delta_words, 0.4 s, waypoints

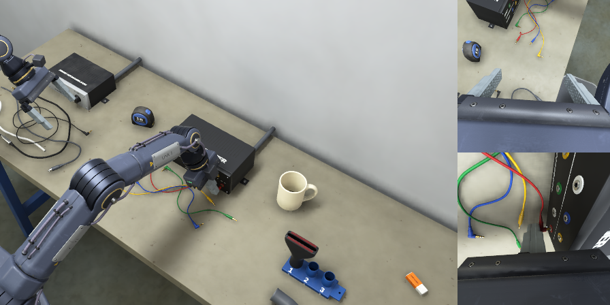R -2 1196 878, 37 93 -6, 51 -15 85, 0. L -439 996 992, 58 79 -20, -32 0 -95, 110. Camera 1233, 3 76 65, 100 -3 0

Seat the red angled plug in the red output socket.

R right 7 up 1 away 9 tipaway 0 open 1 L right 0
